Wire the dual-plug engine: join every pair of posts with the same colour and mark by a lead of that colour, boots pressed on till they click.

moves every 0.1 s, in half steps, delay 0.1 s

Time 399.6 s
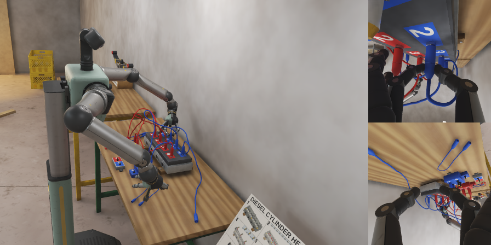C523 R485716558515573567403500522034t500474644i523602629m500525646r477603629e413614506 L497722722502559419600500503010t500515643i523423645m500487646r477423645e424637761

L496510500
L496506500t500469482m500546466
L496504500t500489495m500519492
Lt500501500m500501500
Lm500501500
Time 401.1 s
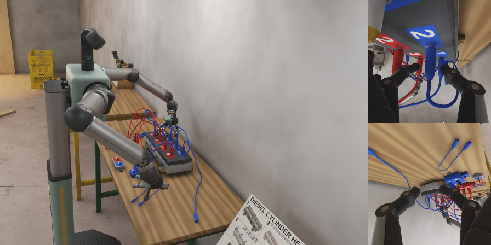C523 R486716558515573567403500522034t500474644i523603629m500525646r477603629e413614506 L497723722502559420600500503036t500528644i523404634m500475646r477404634e423637761

L505450525502498501500i500496497r500496497
L509426548504494502500
L513412568505490503500i500497498r500497498
L512414588506484506500
L508424595505478512500i500498499r500498499
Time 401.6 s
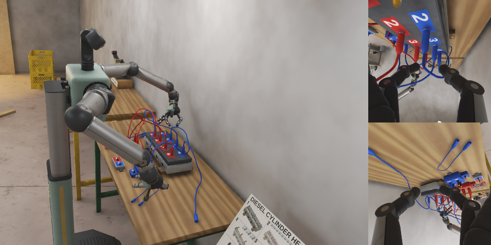C523 R485716558515573567403500522034t500474644i523602629m500525646r477603629e413614506 L500706735506562422600502509035t500527644i523398630m500475646r477398630e422627764

L502432603504466518500
L495440606501456523500
L485452601498450529500
L478464588496444529500
L475474577493442530500
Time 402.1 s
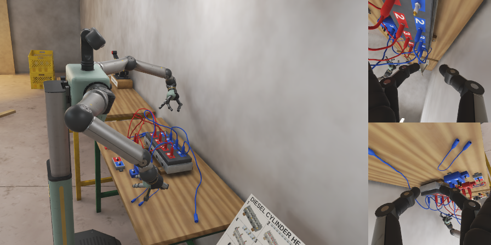C523 R486716558515573567403500522034t500474644i523602629m500525646r477603629e413614506 L500690762522566428586522546035t500527644i523397629m500475646r477397629e417619768

L472482569492444532500
L473488563490444531500
L474494557488444530500
L474500554487444529500
L472504553485442528500
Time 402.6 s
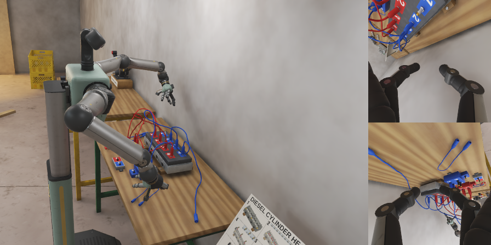C523 R485716558515573567403500522034t500474644i523602629m500525646r477603629e413614506 L494687780539569438541547578035t500527644i523397629m500475646r477397629e405619776

L471506550483442527500
L470508548481444526500
L472512544480444525500
L473514542480442525500
L474516540479442523500
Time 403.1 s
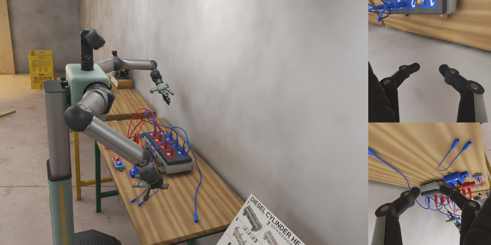C523 R485716558515573567403500522034t500474644i523602629m500525646r477603629e413614506 L487689794551571451482564575035t500527644i523397629m500475646r477397629e391625782

L473516538477444522500
L472518535475444521500
L475520534476442519500
L473524533474440518500
L472524531473442517500
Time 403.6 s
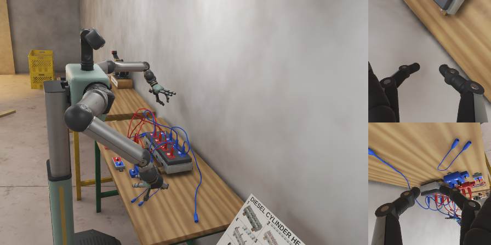C523 R485716558515573567403500522034t500474644i523603629m500525646r477603629e413614506 L480695805559573466437568536035t500527644i523397629m500475646r477397629e378632785

L474526527474442515500
L475528525474442515500
L474532523473442513500
L475532521471440512500
L474534518471440512500
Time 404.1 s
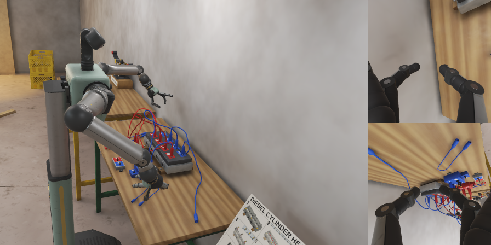C523 R485716558515573567403500522034t500474644i523602629m500525646r477603629e413614506 L474703812563575481423560479035t500527644i523397629m500475646r477397629e366638786

L473536517472440510500e467508498
L475540514473440508500e470504500
L476540512472440506500e473506499
L476542507470440505500e477514497
L475544505470440505500
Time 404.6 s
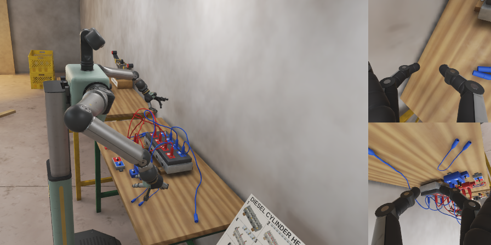C523 R485716558515573567403500522034t500474644i523602629m500525646r477603629e413615506 L467714817563577497446541426035t500527644i523397629m500475646r477397629e358640785

L475548500471440503500
L478548499474440502500
L478552495472440501500
L479554489473440499500
L480552487476446498500
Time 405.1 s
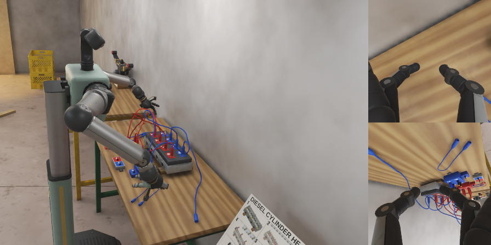C523 R485716558515573567403500522034t500474644i523603629m500525646r477603629e413614506 L461728817559580511497516401034t500527644i523397629m500475646r477397629e353645784

L482548486479452498500
L486542484483458498500e494534490
L490534485488468498500e492558482
L488526489489478499500e487564477
L490514497496488500500e492538485
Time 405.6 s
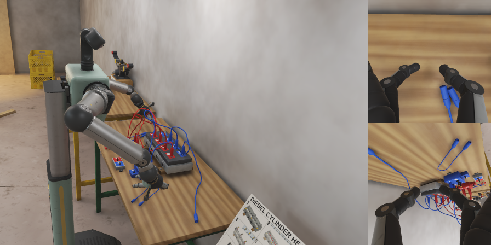C523 R485716558515573567403500522034t500474644i523602629m500525646r477603629e413614506 L458739813555581519535499406034t500527644i523397629m500475646r477397629e351654781

L496502500e498512495
L500496500500500500500
hold
hold
L488506493500496500500e489510494
